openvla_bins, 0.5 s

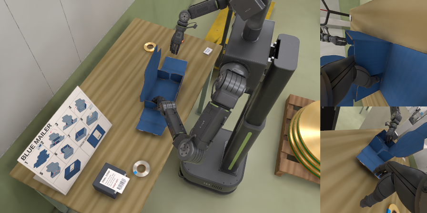R 111 -365 1755, -7 47 88, -34 82 -47, 75, tips 13 -4 104, 18 83 105, 4 83 106, -10 83 102, -23 82 89. L -28 5 1559, -64 29 71, -40 67 -63, 0, tips 13 -34 104, 18 -45 106, 4 -42 105, -10 -40 102, -24 -40 91. Base. Camera 1328, 1 -55 -83

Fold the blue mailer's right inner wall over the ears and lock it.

130 145 153 128 128 128 236 128 128 128 128 128 128 128 128 128 128 128 128 128 128 128 128 127 127 130 122 132 1 128 128 128 128 128 128 128 128 128 128 128 128 128 128 128 128 128 128
